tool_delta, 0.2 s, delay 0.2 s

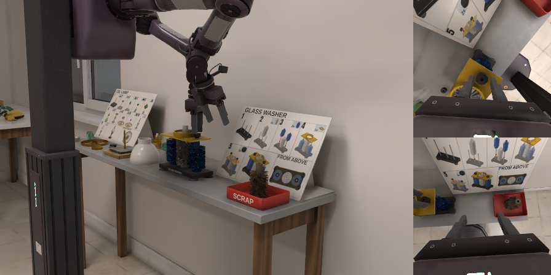R 37 225 1545, 33 90 28, 64 0 -77, 71. L -34 296 1756, 0 100 0, -38 0 -92, 38. Base. Camera 1221, 0 18 98, 100 -1 0

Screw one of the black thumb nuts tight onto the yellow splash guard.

R500500500 L500500500501500400500
